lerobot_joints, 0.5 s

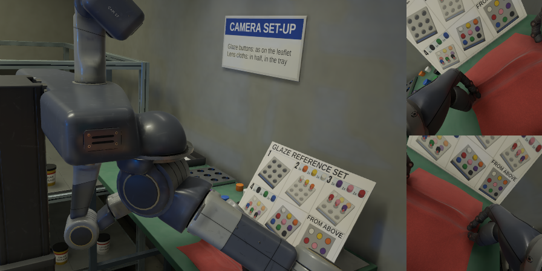R joints 49 66 -116 117 18 -72 90, 420 -110 16, 1 8 -100, 100 -5 1, 19, tips 15 35 125, 25 49 125, 6 90 125, -10 40 66, -21 39 60. L joints 26 0 -44 114 -6 -77 17, 429 96 14, 1 -8 -100, -100 4 -1, 0, tips 13 -52 115, 21 -41 122, 6 -64 120, -10 -40 62, -21 -40 56. Torso joints 605. Base. Camera -183 -779 627, 52 82 -26, 85 -52 6
{"right_j1.pos": 48.6, "right_j2.pos": 65.6, "right_j3.pos": -115.5, "right_j4.pos": 116.7, "right_j5.pos": 18.5, "right_j6.pos": -72.3, "right_j7.pos": 90.3, "right_grip.pos": 20, "right_thumb_x.pos": 14.7, "right_thumb_y.pos": 35.2, "right_thumb_z.pos": 124.9, "right_index_x.pos": 24.6, "right_index_y.pos": 48.6, "right_index_z.pos": 125.2, "right_middle_x.pos": 6.4, "right_middle_y.pos": 90.3, "right_middle_z.pos": 125.1, "right_ring_x.pos": -9.7, "right_ring_y.pos": 40.0, "right_ring_z.pos": 66.3, "right_little_x.pos": -21.2, "right_little_y.pos": 39.1, "right_little_z.pos": 59.7, "left_j1.pos": 25.6, "left_j2.pos": 0.2, "left_j3.pos": -44.0, "left_j4.pos": 114.5, "left_j5.pos": -6.0, "left_j6.pos": -77.2, "left_j7.pos": 16.9, "left_grip.pos": 0, "left_thumb_x.pos": 12.8, "left_thumb_y.pos": -51.8, "left_thumb_z.pos": 114.8, "left_index_x.pos": 21.3, "left_index_y.pos": -40.9, "left_index_z.pos": 121.7, "left_middle_x.pos": 5.5, "left_middle_y.pos": -63.8, "left_middle_z.pos": 120.1, "left_ring_x.pos": -9.6, "left_ring_y.pos": -40.0, "left_ring_z.pos": 62.3, "left_little_x.pos": -20.8, "left_little_y.pos": -39.7, "left_little_z.pos": 55.8, "t1.pos": 605.4, "forward.pos": 0.0, "left.pos": 0.0, "turn_left.pos": 0.0}

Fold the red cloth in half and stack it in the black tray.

{"right_j1.pos": 49.0, "right_j2.pos": 65.2, "right_j3.pos": -116.4, "right_j4.pos": 117.4, "right_j5.pos": 17.9, "right_j6.pos": -72.7, "right_j7.pos": 90.6, "right_grip.pos": 1, "right_thumb_x.pos": 14.9, "right_thumb_y.pos": 43.2, "right_thumb_z.pos": 124.3, "right_index_x.pos": 23.9, "right_index_y.pos": 47.1, "right_index_z.pos": 124.8, "right_middle_x.pos": 6.3, "right_middle_y.pos": 88.6, "right_middle_z.pos": 125.1, "right_ring_x.pos": -9.7, "right_ring_y.pos": 40.0, "right_ring_z.pos": 66.3, "right_little_x.pos": -21.1, "right_little_y.pos": 39.2, "right_little_z.pos": 59.8, "left_j1.pos": 25.6, "left_j2.pos": -1.1, "left_j3.pos": -43.9, "left_j4.pos": 115.4, "left_j5.pos": -6.7, "left_j6.pos": -77.2, "left_j7.pos": 16.4, "left_grip.pos": 0, "left_thumb_x.pos": 17.2, "left_thumb_y.pos": -55.3, "left_thumb_z.pos": 113.8, "left_index_x.pos": 20.2, "left_index_y.pos": -36.6, "left_index_z.pos": 119.1, "left_middle_x.pos": 5.6, "left_middle_y.pos": -56.9, "left_middle_z.pos": 120.5, "left_ring_x.pos": -9.6, "left_ring_y.pos": -39.9, "left_ring_z.pos": 63.9, "left_little_x.pos": -21.0, "left_little_y.pos": -39.3, "left_little_z.pos": 57.4, "t1.pos": 605.4, "forward.pos": -0.1, "left.pos": -0.1, "turn_left.pos": 0.0}
